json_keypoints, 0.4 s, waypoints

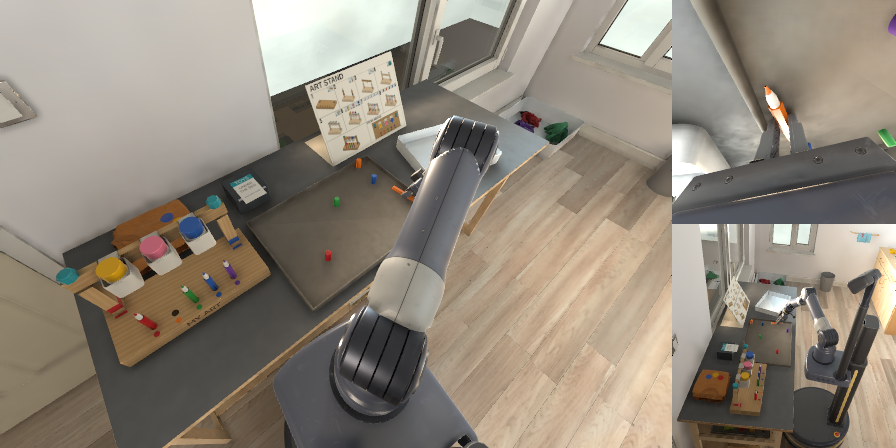R 475 -464 22, 48 15 -87, -29 96 0, 16. Base. Camera 4 113 784, 51 -31 -80, -52 -86 0
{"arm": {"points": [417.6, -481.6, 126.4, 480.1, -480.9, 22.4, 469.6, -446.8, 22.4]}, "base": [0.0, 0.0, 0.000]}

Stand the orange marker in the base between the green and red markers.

{"arm": {"points": [414.5, -463.7, 162.4, 475.4, -459.0, 58.1, 466.8, -432.7, 58.0]}, "base": [0.1, -0.2, 0.000]}
